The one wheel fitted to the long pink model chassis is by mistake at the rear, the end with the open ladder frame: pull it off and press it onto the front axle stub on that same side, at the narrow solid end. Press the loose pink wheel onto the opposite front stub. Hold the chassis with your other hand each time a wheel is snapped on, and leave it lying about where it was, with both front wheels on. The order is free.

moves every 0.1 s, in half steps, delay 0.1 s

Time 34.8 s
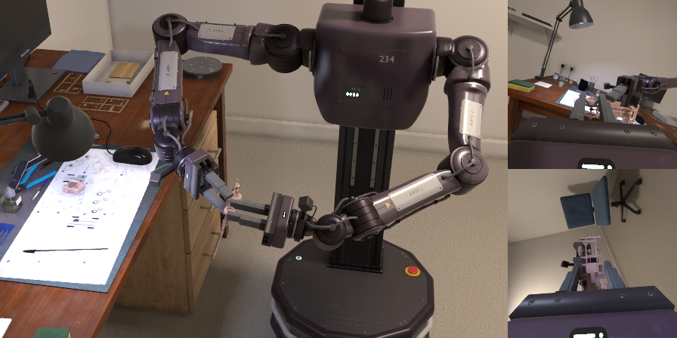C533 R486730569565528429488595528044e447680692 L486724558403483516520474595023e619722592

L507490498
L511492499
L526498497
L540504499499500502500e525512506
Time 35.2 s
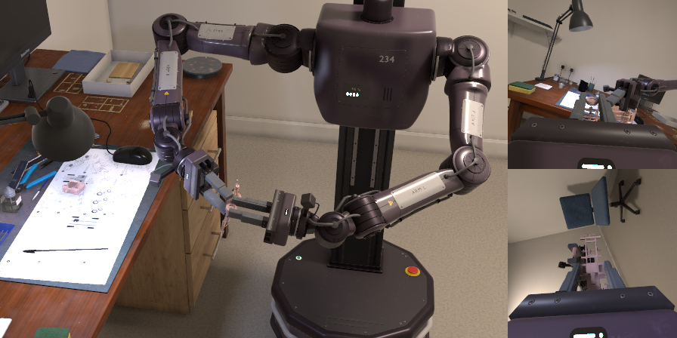C533 R486730569565529429488595528044e447680692 L488722558403483516520474595023e620722592

L538502518499508504500e523512507
L530494540498516506500
L522488559498524508500
L517486568496528507500
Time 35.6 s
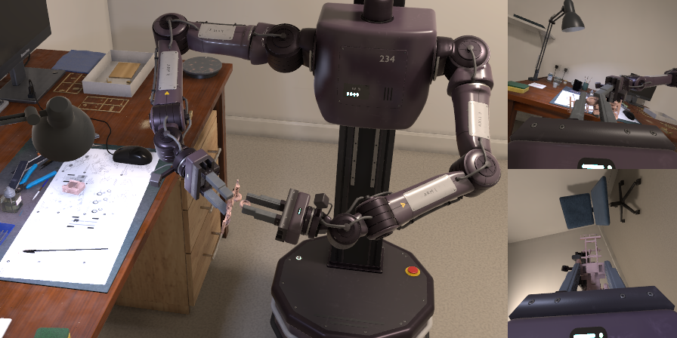C533 R486730569565529429488595528044e447680692 L495723563405480524528476593023e626724593

L509486561496522507500
L498488548498516506500
L486490533
L478490518
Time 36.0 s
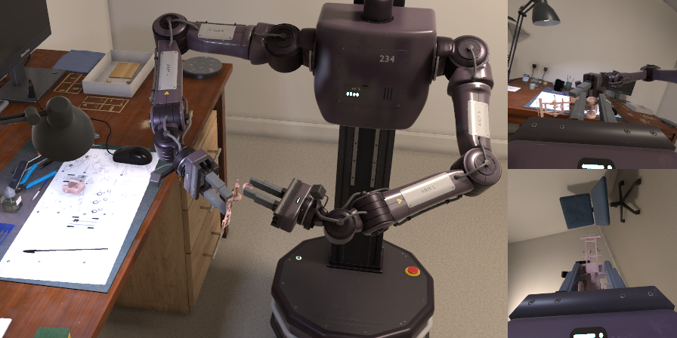C533 R486730569565529429488595528044e447680692 L495720575411477538543479588023e626723592

L480492511
L488494507
L494496505
L499496502
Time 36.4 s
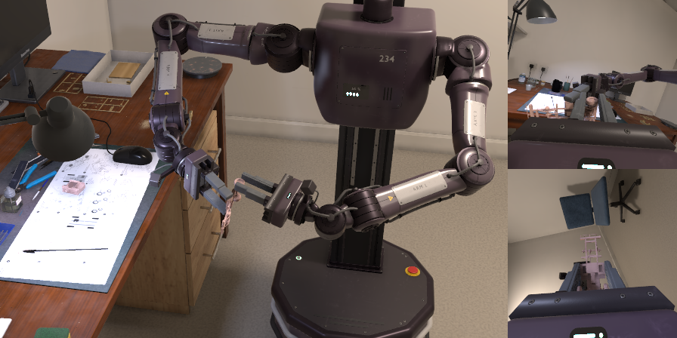C533 R486730569565529429488595528044e447680692 L491719577411477539543479588023e623723592

hold
L501498502
hold
hold
hold
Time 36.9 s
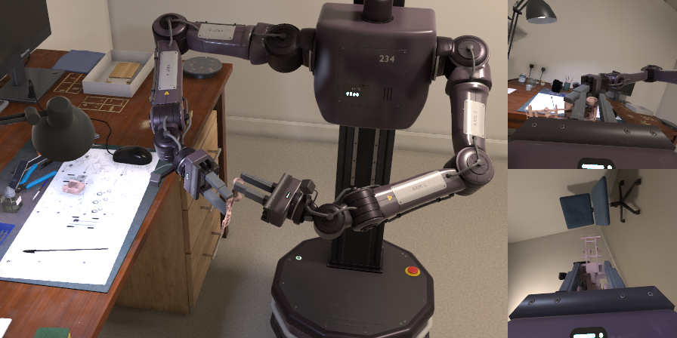C533 R486730569565529429488595528044e447680692 L491719577411477538543479588023e622723592

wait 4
L504498501
hold
hold
hold
L502502501
hold
L500502500
L501502502
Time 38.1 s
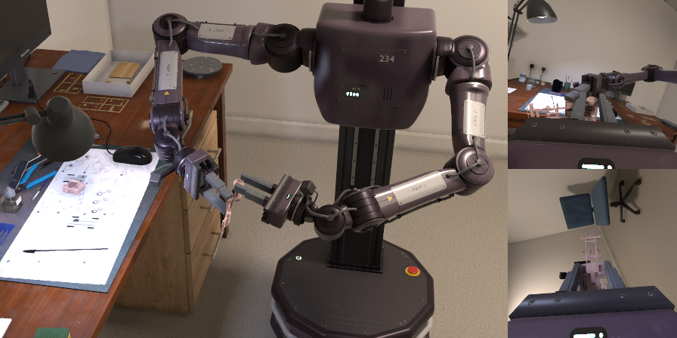C533 R486730569565529429488595528044e447680692 L491719577411477538543479588023e622723592

hold
L501500502
L501502502
hold
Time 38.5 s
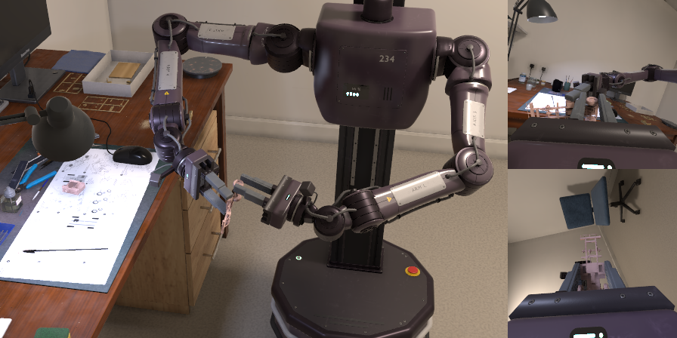C533 R486730569565529429488595528044e447680692 L491720577411477538543479588023e622723592

L503504505
L503504505
hold
hold
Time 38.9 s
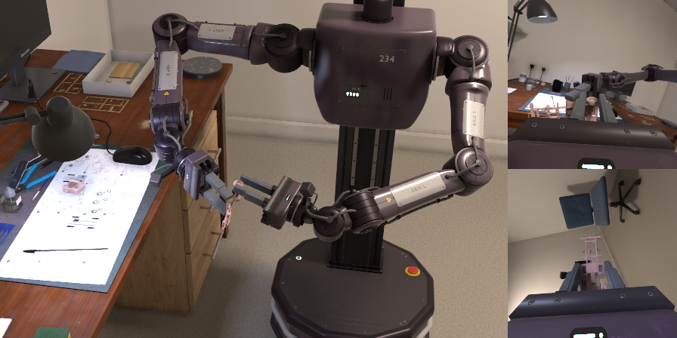C533 R486730569565529430488595528044e447680692 L491720577411476538543480588023e622723592

L501498502
L501494502
hold
hold
L501498504
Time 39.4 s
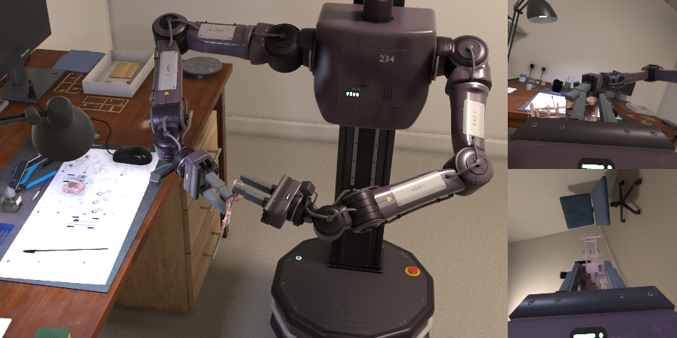C533 R486730569565528429488595528044e447680692 L490720577411477538543479588023e622723592

hold
L503500505
hold
L503504505
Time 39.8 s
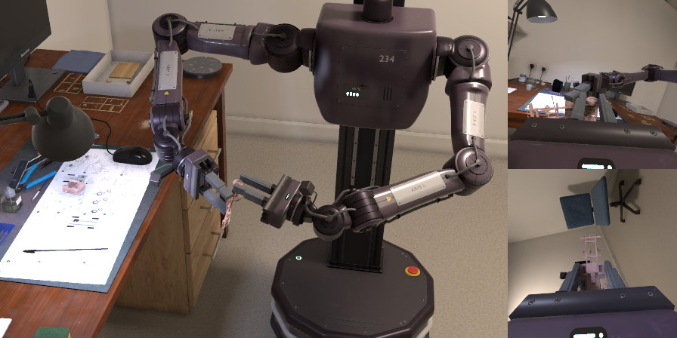C533 R486730569565529430488595528044e447680692 L490720577411477538543479588023e622723592

L501506504
hold
hold
hold
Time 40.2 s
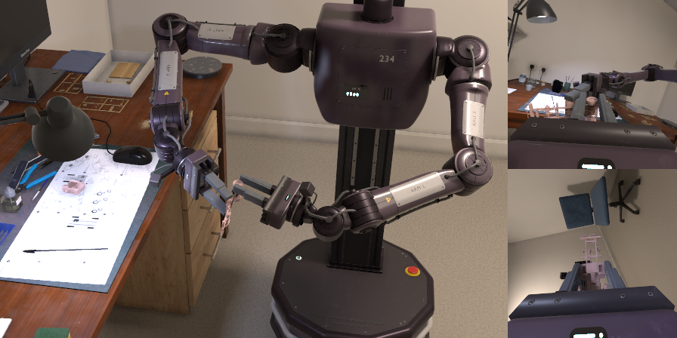C533 R486730569565529430488595528044e447680692 L490720577411476538543480588023e622723593

L503498503
L504494501
hold
hold
hold
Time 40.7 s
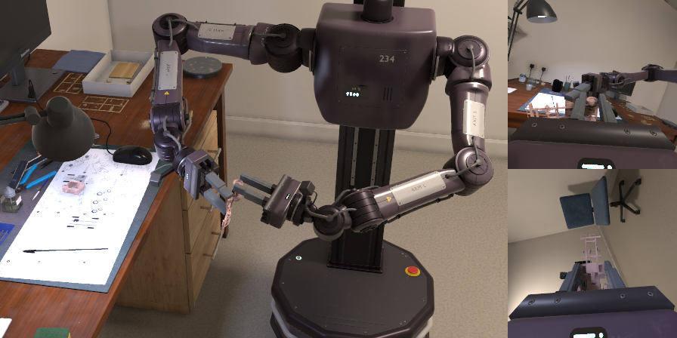C533 R486730569565529430488595528044e447680692 L490720577411477538543479588023e622723592

hold
L503500503
L503502505
L501504504
L501506504
hold
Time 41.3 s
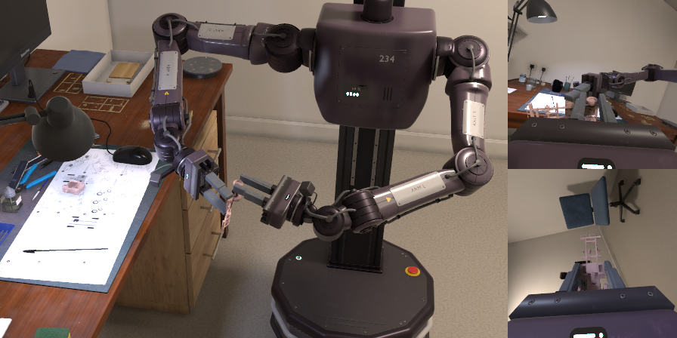C533 R486730569565529430488595528044e447680692 L490720577411476538543480588023e622723593

hold
hold
L503500503
L504496501
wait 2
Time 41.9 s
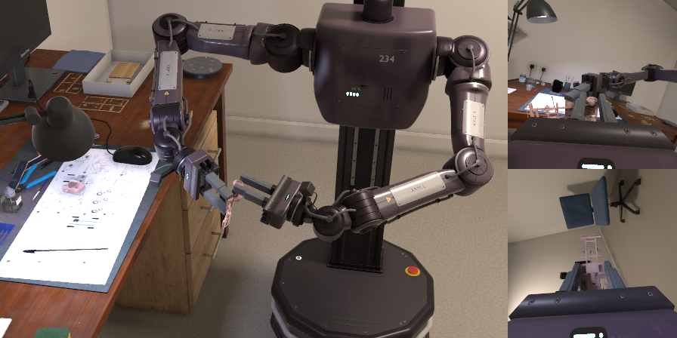C533 R486730569565529430488595528044e447680692 L490720577411477538543480588023e622723592

L503500503
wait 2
L503500503
L503504505
hold
L501504504
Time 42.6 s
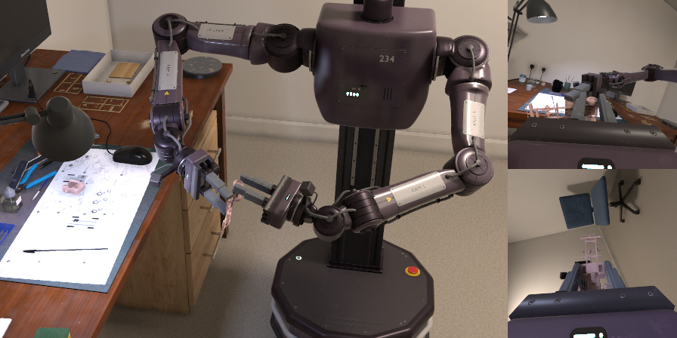C533 R486730569565529430488595528044e447680692 L491720577411476538543480588023e622723592

hold
hold
hold
L503498503
L503494503
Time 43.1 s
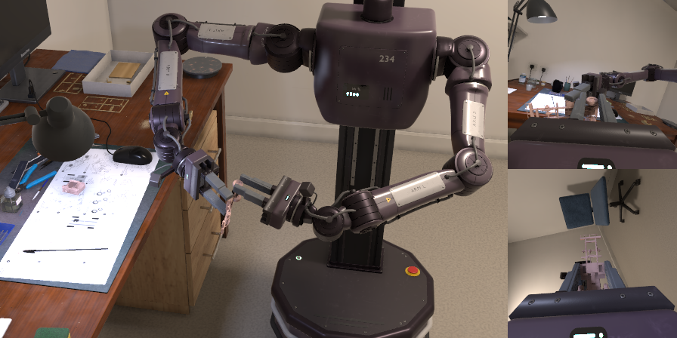C533 R486730569565529430488595528044e447680692 L490720577411476538543480588023e622723593

L503494503
L503496503
hold
hold
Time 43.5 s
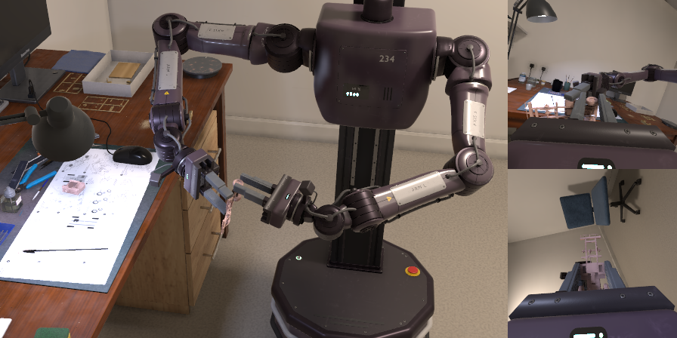C533 R486730569565528429488595528044e447680692 L490720577411477538543479588023e622723592

L503498503
L503500503
L503502503
L501504504
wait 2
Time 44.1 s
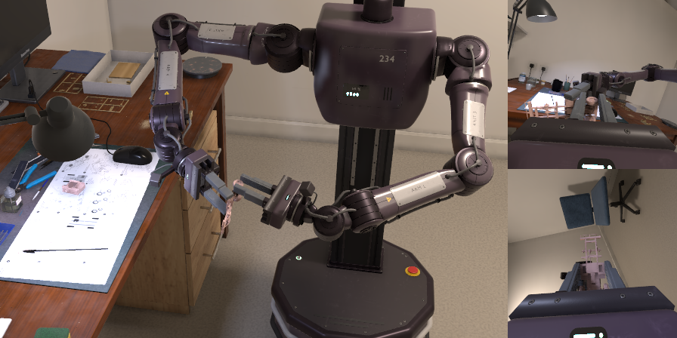C533 R486730569565529430488595528044e447680692 L490721577411477538543479588023e622723592

L503500503
hold
L503500503500502500510
L503498503500502500503
hold
L503496503
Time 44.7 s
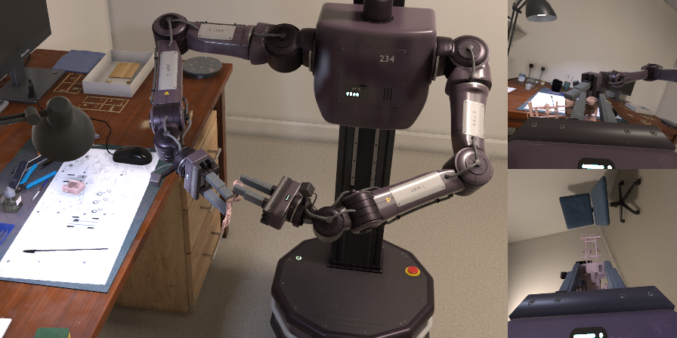C533 R486730569565529430488595528044e447680692 L490721577411477539543479588023e622723592

hold
hold
hold
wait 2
L508500500
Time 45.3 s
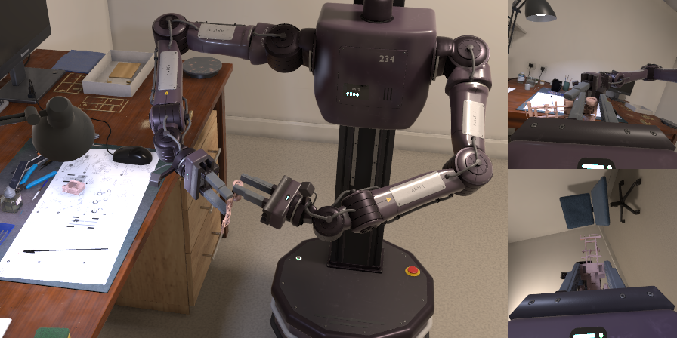C533 R486730569565529429488595528044e447680692 L490721578411477539544479588026e622723592

L516502496
L530506490
L538508484
L526502491
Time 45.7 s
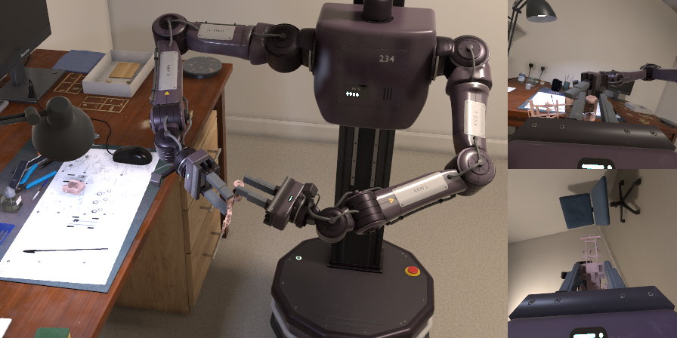C533 R486730569565529429488595528044e447680692 L493721577411477539544479588026e624723592

hold
L501498502
hold
hold
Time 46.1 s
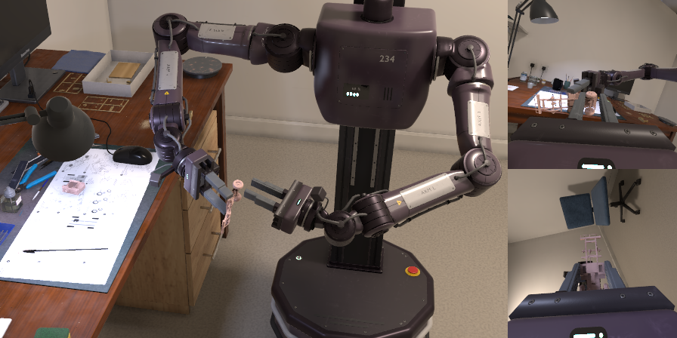C533 R486730569565529429488595528044e447680692 L496722575411477539544479588026e626723592

R474502509503504503500 L525504493
R443506516508508507500 L545510482500500500510
R420508522514512510500 L554510479
R406510526517514513500 L551510482500500500520
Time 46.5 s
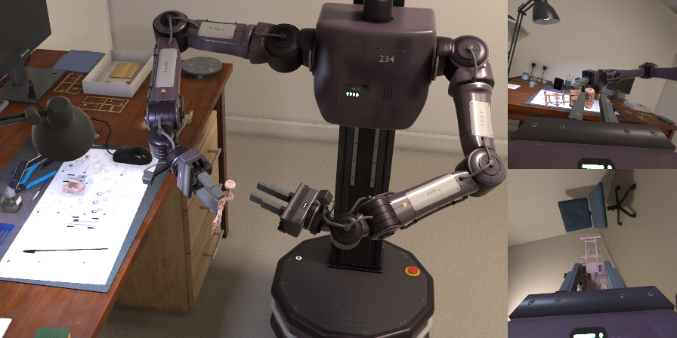C533 R479731570562532428487594531044e447678694 L501723573411477539544479588026e630723592

R398512528518516516500 L539508487
R396512527518516516500 L528504490500500500505
R397514530520516516500 L518502495
R400516528521518519500 L511500497
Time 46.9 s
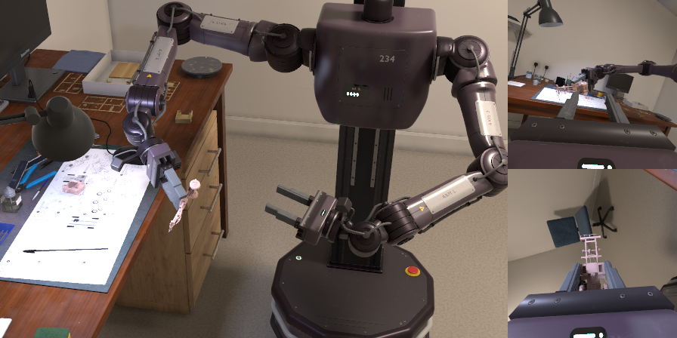C533 R457734576549548427482587545044e449674698 L510725569411477539543479588051e636723592

R406514526523520520500
R415516525523522520500e497508491
R426516524523522520500
R435516522523520520500
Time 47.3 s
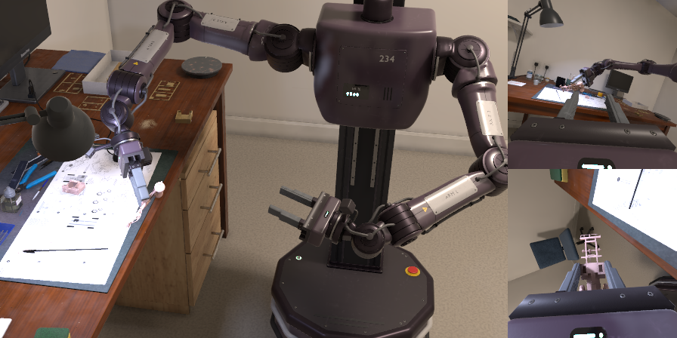C533 R433738582527568432478573565044e449673698 L511726569411477539543479588051e637723592

R444516519523520520500
R449516516523520520500
R451514519523520520500
R452514519523520520500
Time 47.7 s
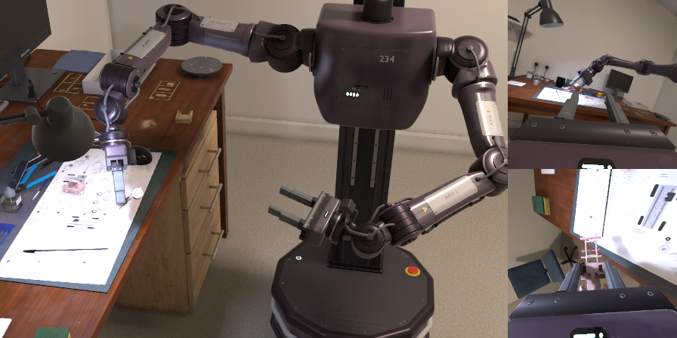C533 R421741586509580441479559578044e448675695 L511726569411477539543479588051e637723592

R451512519523522520500
R451512519523522520500
R452514519523520520500
R452512519523520521500
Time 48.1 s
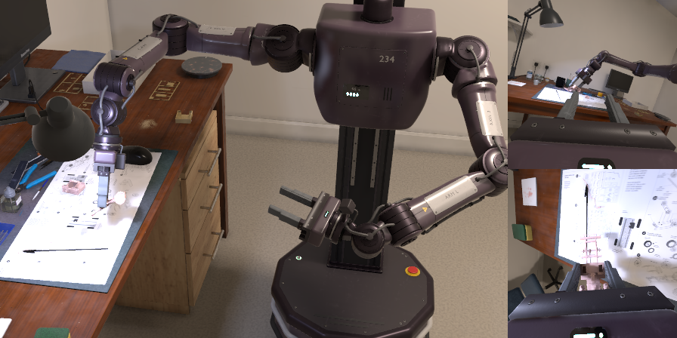C533 R408745590486590459487539591044e446682686 L511726569411477539543479588051e637723592

R452510519523520521500
R452510519523520520500
R452510519523522520500
R452512521523522520500
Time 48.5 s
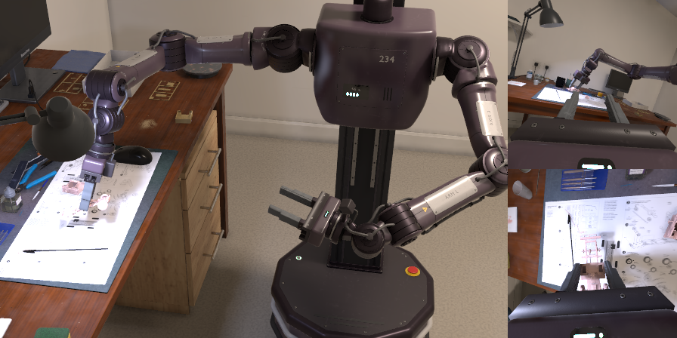C533 R398748594470592477495523597044e445687679 L511726569411477539543479588051e637723592

R452510519523520520500
R457510518521518519500e507514443
R466520517518516518500e506510458
R475530513512512514500e506512466
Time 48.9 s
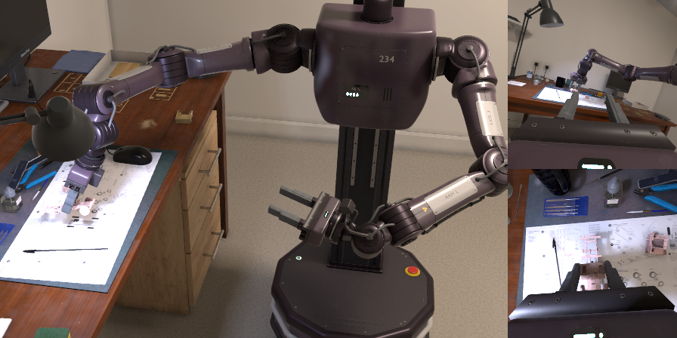C533 R386752599453589501510504599044e446693665 L511726569411477539543479588051e637723592

R488536507
R498532501
R502526501
R504518501
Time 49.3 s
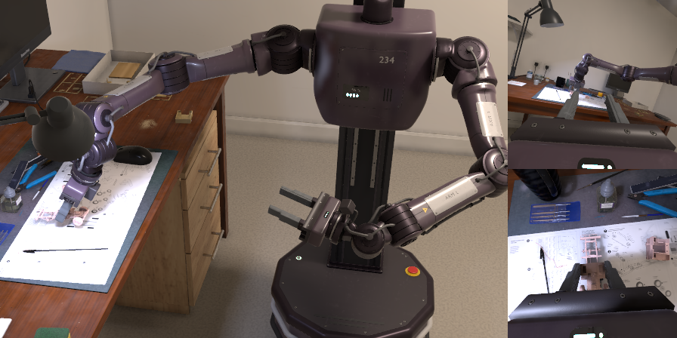C533 R383759600450586507514500599044e447694664 L511726569411477539543479588051e637724592

hold
hold
hold
R501498502500502500513
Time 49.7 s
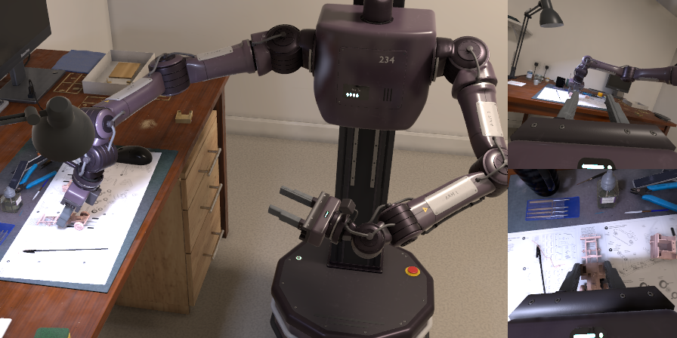C533 R384762599450586506513501599044e447695664 L511726569411477539543479588051e637724592

hold
hold
hold
hold
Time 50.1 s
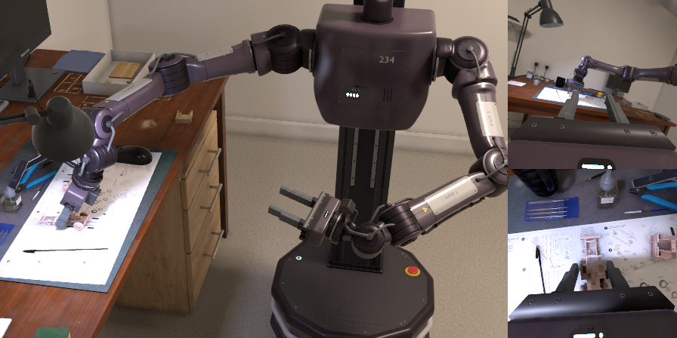C533 R383762600450586507514500599058e447695663 L511726569411477539543479588051e637724592

hold
R515474500500500500503
R526454497500500500511
R521450498e498474493
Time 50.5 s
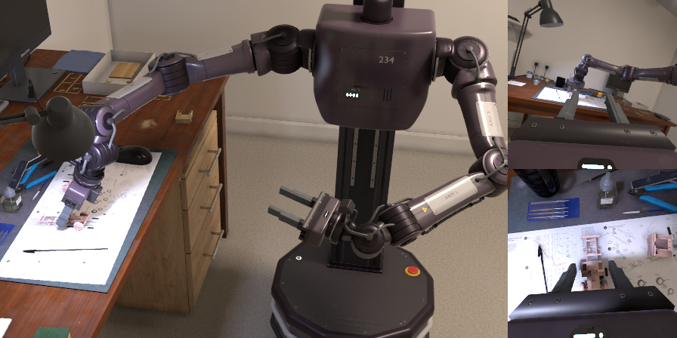C533 R385758599450586507514500599067e447695664 L511726569411477539543479588051e637724592

R513458498e496458493
R508462500e497452491 L501500502
R506464502e500452494 Le492500498
R506460502500500500508e500452492 Le492500498
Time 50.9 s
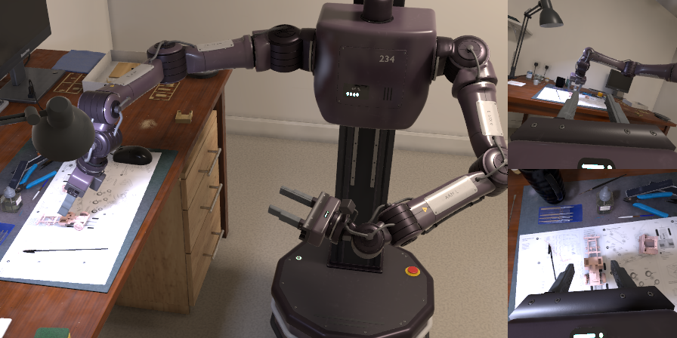C533 R388750599450586507514501599068e446687664 L511726569411477539543479588051e637723592

R506454502e505450491
R506454502500500500503e505448489 L504498501
R505460504e505460491
R503470505e505470491
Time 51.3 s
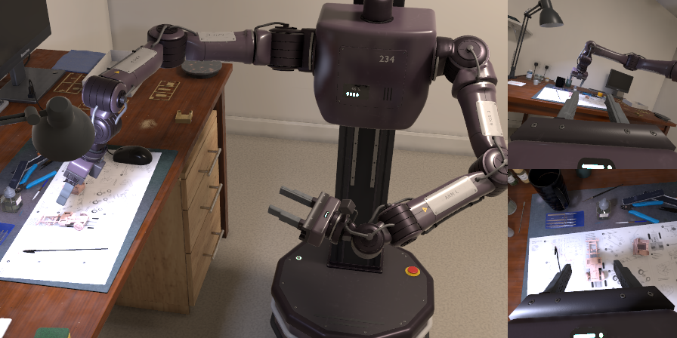C533 R389740599450586506514501599079e446674664 L511726569411477539543479588051e637723592

R501486502
hold
R503498503
hold
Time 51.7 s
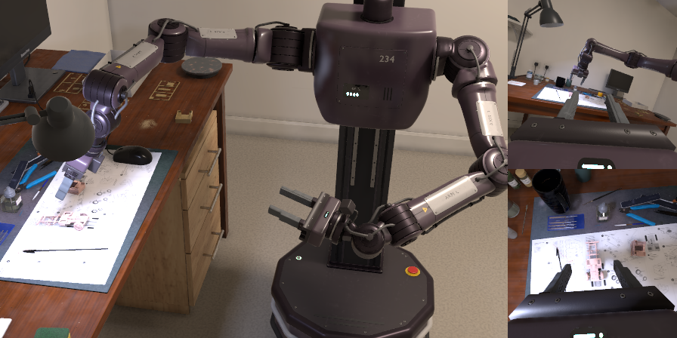C533 R388738599450586507514501599079e447672663 L511726569411477539543479588051e637723592

hold
hold
hold
hold
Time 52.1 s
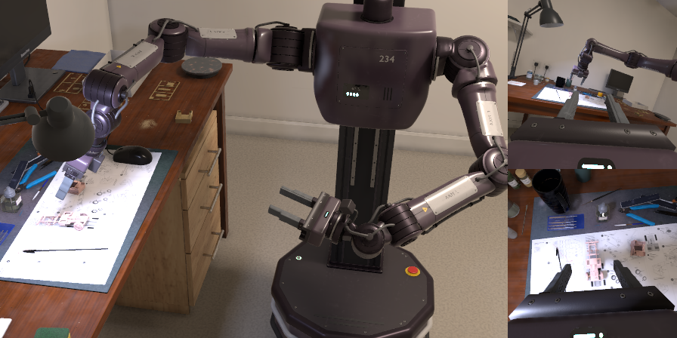C533 R389738599450586507514501599079e447672663 L511726569411477539543479588051e637723592

hold
hold
hold
hold
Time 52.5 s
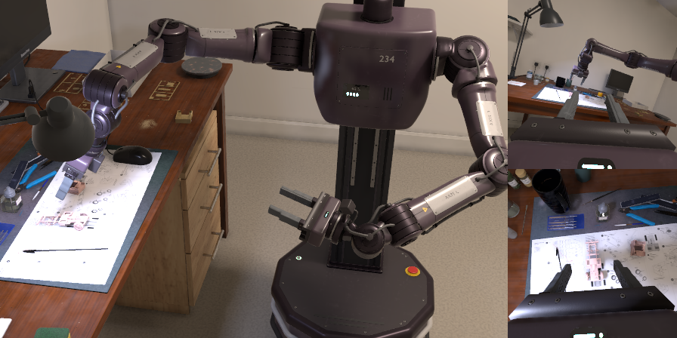C533 R389738599450586507514501599079e447672663 L511726569411477539543479588051e637723592

done
